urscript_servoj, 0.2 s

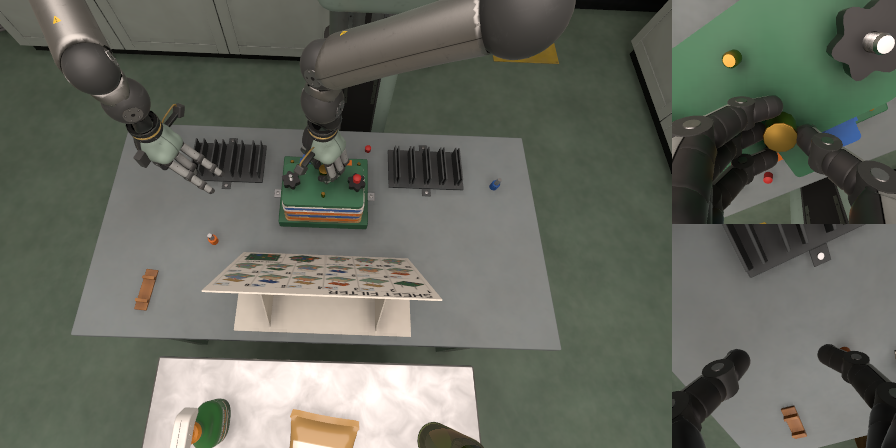R joints 104 85 -123 120 -72 -9 52, 358 -441 154, 1 0 -100, 33 95 0, 51, tips 0 -35 145, 23 102 129, 0 33 147, -23 102 130. L joints 103 -13 -120 106 -55 4 -97, 337 -102 151, 0 0 -100, -56 -83 0, 21, tips 0 17 145, 23 -10 144, 0 -21 147, -23 -11 145. Torso joints 864. Base. Camera 777 -79 906, -37 1 -93, -3 100 3
servoj([1.8066, 1.4901, -2.1466, 2.1016, -1.2586, -0.1595, 0.9127]) # right
rq_move(153) # right
set_thumb([0.000, -0.035, 0.145]) # right
set_index([0.023, 0.102, 0.129]) # right
set_middle([0.000, 0.033, 0.147]) # right
set_ring([-0.023, 0.102, 0.130]) # right
servoj([1.8018, -0.2336, -2.0870, 1.8452, -0.9624, 0.0720, -1.6958]) # left
rq_move(213) # left
set_thumb([0.000, 0.017, 0.145]) # left
set_index([0.023, -0.010, 0.144]) # left
set_middle([0.000, -0.021, 0.147]) # left
set_ring([-0.023, -0.011, 0.145]) # left
set_torso([0.864])
set_base([0.000, 0.000, 0.0000])

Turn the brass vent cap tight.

servoj([1.8049, 1.4883, -2.1483, 2.1001, -1.2556, -0.1604, 0.9124]) # right
set_index([0.023, 0.102, 0.130]) # right
set_ring([-0.023, 0.104, 0.129]) # right
servoj([1.8102, -0.2392, -2.0942, 1.8471, -0.9550, 0.0747, -2.1678]) # left
rq_move(244) # left
set_thumb([0.000, 0.007, 0.141]) # left
set_middle([0.000, -0.009, 0.143]) # left
set_base([0.000, 0.000, 0.0002])
